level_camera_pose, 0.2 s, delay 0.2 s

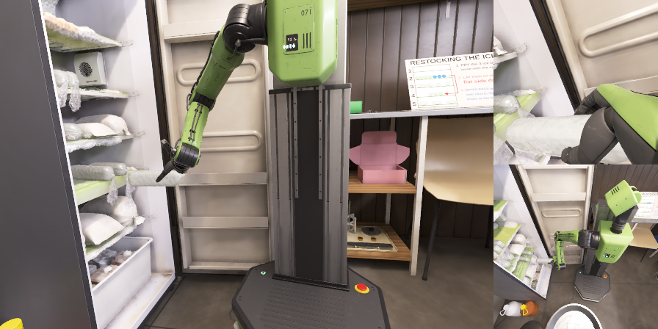R -335 219 986, -77 61 22, 22 -7 97, 42, tips 15 17 124, 21 74 125, 4 74 125, -13 72 122. Base. Camera 882, -1 19 98, 100 5 0
R416555497423561522522493597042t500500500i500500500m500500500r500500500 B500500500

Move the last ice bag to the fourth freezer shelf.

R404549488420559509506493600027t504538487i500479494m501489497r501495499
